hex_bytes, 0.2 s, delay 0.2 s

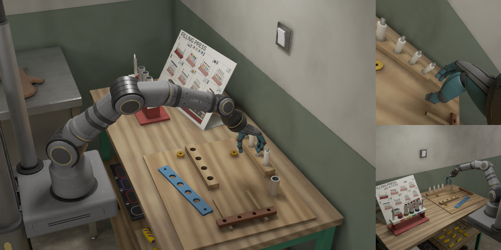R 206 949 1335, 0 100 0, 98 0 18, 44, tips 13 11 105, 17 67 106, 4 67 105. Base. Camera 1085, 0 54 84, 100 0 0

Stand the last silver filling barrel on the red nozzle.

66D90987881480584C735800800800800800800800800800800800800
